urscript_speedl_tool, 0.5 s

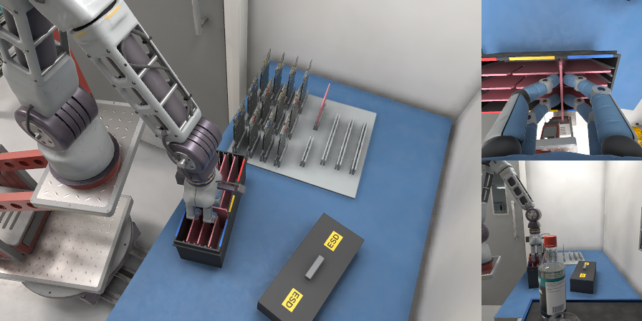R -80 785 378, 0 100 -1, -23 -1 -97, 3, tips 18 -10 146, 18 9 147, -18 10 146, -18 -9 146. Base. Camera 916, 0 84 54, 100 0 0

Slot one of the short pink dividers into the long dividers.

speedl(in_tool([0.000, -0.017, -0.069, 0.00, 0.00, 0.00]), a=5)
rq_move(232)
set_thumb([0.000, -0.002, 0.003])
set_index([0.000, 0.002, 0.003])
set_middle([0.000, 0.001, 0.002])
set_ring([0.000, -0.001, 0.002])
set_base([0.000, 0.000, 0.000])
